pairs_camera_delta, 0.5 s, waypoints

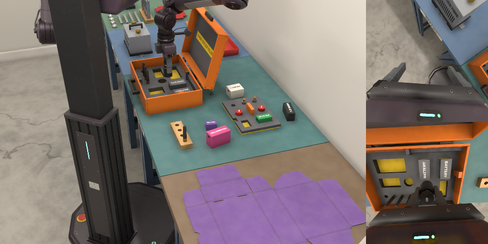R -62 -221 1890, 3 83 56, 31 53 -79, 35. L -448 -390 2090, 17 60 78, 91 21 -36, 110. Base. Camera 1817, -3 -82 -57

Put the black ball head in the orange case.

R: position x=-30 y=-5 z=+80 rotation rx=+0.1 ry=+0.0 rz=+0.1 grip=-34 | L: position x=+0 y=+0 z=+1 | base forward=+0 left=+0 turn_left=+0.0
